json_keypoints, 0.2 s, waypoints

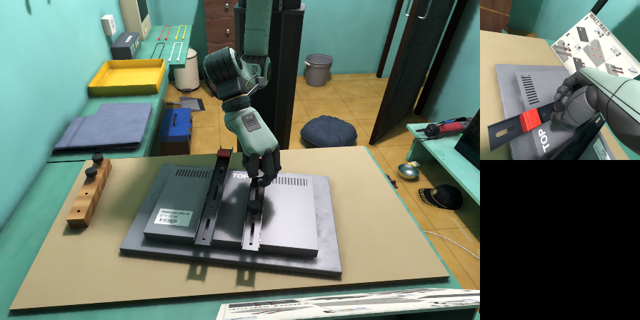R 568 70 106, 1 -1 -100, 71 70 0, 30, tips 19 32 149, 31 80 150, 8 81 150, -13 48 79. Base. Camera 1128 142 595, -76 -16 -62, -20 98 -1
{"arm": {"points": [567.3, 71.2, 225.8, 550.4, 53.0, 105.8, 585.9, 87.9, 105.8], "thumb": [19.2, 31.5, 148.7], "index": [30.9, 80.1, 149.6], "middle": [8.3, 80.8, 149.8], "ring": [-13.3, 48.2, 79.1]}, "base": [0.0, 0.0, 0.000]}

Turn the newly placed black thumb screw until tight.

{"arm": {"points": [568.8, 69.9, 225.8, 560.3, 51.2, 105.8, 577.5, 88.6, 105.8], "thumb": [19.3, 36.0, 148.8], "index": [30.9, 76.1, 149.6], "middle": [8.3, 75.8, 149.8], "ring": [-13.3, 48.0, 79.0]}, "base": [0.1, 0.0, 0.000]}
